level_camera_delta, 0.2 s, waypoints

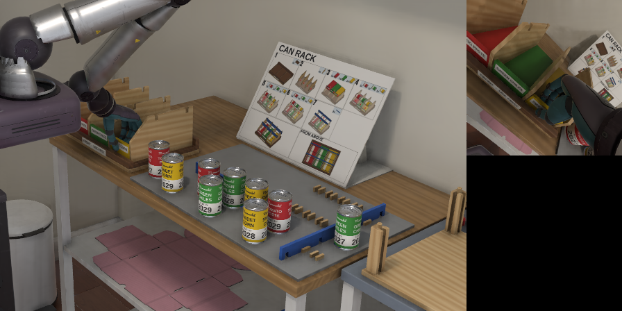R -266 790 1896, 6 99 9, 61 -11 79, 4, tips 15 27 125, 21 48 118, 5 45 114, -11 43 112, -28 70 110. Base. Camera 1662, 1 39 92, 100 -4 0

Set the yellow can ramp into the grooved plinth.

R500501500500500500496t499510498i500496498m500495497r500499500l500500500 B500500500
